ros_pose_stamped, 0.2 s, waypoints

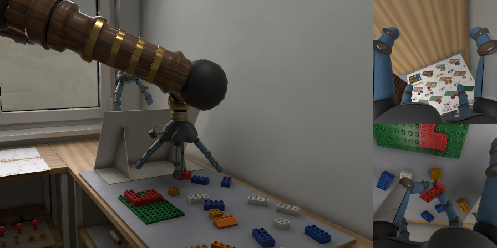R 635 -40 95, 1 0 -100, 59 80 1, 25, tips 0 -21 178, 140 0 163, 0 24 178, -140 0 163. L 725 556 253, 10 -23 -97, 92 38 0, 195, tips 0 110 179, 110 0 179, 0 -110 179, -110 0 179. Base. Camera 33 -1056 469, 52 84 -18, 85 -52 2
right_pose: {position: {x: 0.6353, y: -0.0396, z: 0.0946}, orientation: {x: 0.313, y: 0.950, z: 0.003, w: 0.004}}
right_gripper: {position: 0.0251}
right_thumb: {thumb_x: 0.0000, thumb_y: -0.0212, thumb_z: 0.1779}
right_index: {index_x: 0.1396, index_y: 0.0000, index_z: 0.1629}
right_middle: {middle_x: -0.0002, middle_y: 0.0235, middle_z: 0.1780}
right_ring: {ring_x: -0.1396, ring_y: 0.0000, ring_z: 0.1631}
left_pose: {position: {x: 0.7248, y: 0.5557, z: 0.2533}, orientation: {x: 0.551, y: 0.825, z: -0.068, w: 0.106}}
left_gripper: {position: 0.1954}
left_thumb: {thumb_x: 0.0000, thumb_y: 0.1097, thumb_z: 0.1788}
left_index: {index_x: 0.1098, index_y: 0.0000, index_z: 0.1788}
left_middle: {middle_x: 0.0000, middle_y: -0.1098, middle_z: 0.1788}
left_ring: {ring_x: -0.1098, ring_y: 0.0000, ring_z: 0.1788}
base: {forward: 0.0000, left: 0.0000, turn_left: 0.000}

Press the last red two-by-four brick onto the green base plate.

right_pose: {position: {x: 0.5866, y: -0.0282, z: 0.0969}, orientation: {x: 0.195, y: 0.981, z: -0.001, w: 0.001}}
right_gripper: {position: 0.0104}
right_thumb: {thumb_x: 0.0000, thumb_y: 0.0018, thumb_z: 0.1639}
right_index: {index_x: 0.1316, index_y: 0.0000, index_z: 0.1689}
right_middle: {middle_x: -0.0002, middle_y: -0.0095, middle_z: 0.1560}
right_ring: {ring_x: -0.1316, ring_y: 0.0000, ring_z: 0.1691}
left_pose: {position: {x: 0.7248, y: 0.5556, z: 0.2530}, orientation: {x: 0.551, y: 0.825, z: -0.068, w: 0.106}}
base: {forward: 0.0001, left: 0.0000, turn_left: 0.000}
